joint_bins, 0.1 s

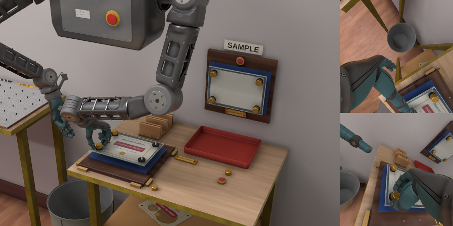R joints -15 -2 -89 76 -49 -95 118, 32 102 74, 0 0 -100, 92 -40 -1, 30, tips 14 25 124, 23 69 125, 7 70 125, -10 42 60. L joints -58 44 -7 115 50 -42 97, 88 241 94, 0 -87 -50, 0 -50 87, 96, tips 15 12 123, 24 -106 124, 6 -106 125, -10 -41 66. Torso joints 611. Base. Camera -1231 -764 1025, 80 36 -47, 42 -91 1

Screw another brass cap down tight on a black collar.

140 140 117 142 134 146 100 82 128 128 128 128 128 128 128 128 128 128 128 128 128 128 128 128 128 128 128 255 128 128 128 128 128 128 128 128 128 128 128 128 128 128 128 128
